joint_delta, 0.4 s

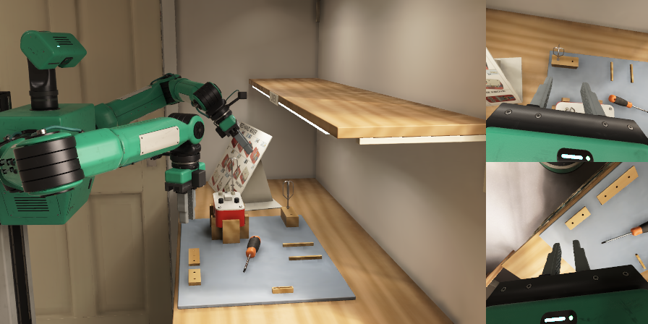R joints 112 62 -102 123 -77 91 -95, 468 -279 185, 0 1 -100, 42 91 1, 21. L joints 114 47 -100 117 -108 76 -106, 620 191 258, 61 0 -79, 1 -100 1, 50. Torso joints 609. Base. Camera 595 -1499 577, 0 98 -21, 100 -1 -1

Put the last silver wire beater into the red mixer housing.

R500500500501500500500500 L435481487346509414346500 B500500500
